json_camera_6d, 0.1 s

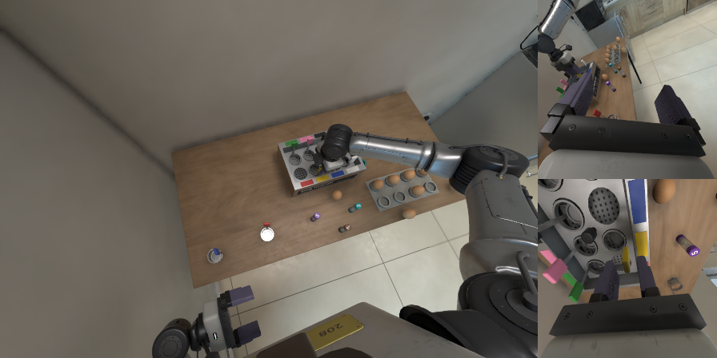R 198 -49 777, 1 34 94, 29 90 -33, 30. L -43 318 511, 94 -21 26, 15 96 23, 94. Base. Camera 901, 0 -34 -94
{"right": {"position": [0.198, -0.049, 0.777], "rotation": [0.957, -0.274, 0.092, 0.289, 0.899, -0.330], "gripper": 0.030}, "left": {"position": [-0.043, 0.318, 0.511], "rotation": [0.300, 0.175, -0.938, 0.146, 0.963, 0.227], "gripper": 0.094}, "base": [0.000, 0.000, 0.000]}

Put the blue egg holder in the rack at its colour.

{"right": {"position": [0.178, -0.042, 0.755], "rotation": [0.949, -0.297, 0.101, 0.314, 0.891, -0.327], "gripper": 0.030}, "left": {"position": [-0.043, 0.318, 0.511], "rotation": [0.300, 0.175, -0.938, 0.146, 0.963, 0.226], "gripper": 0.094}, "base": [0.000, 0.000, 0.000]}
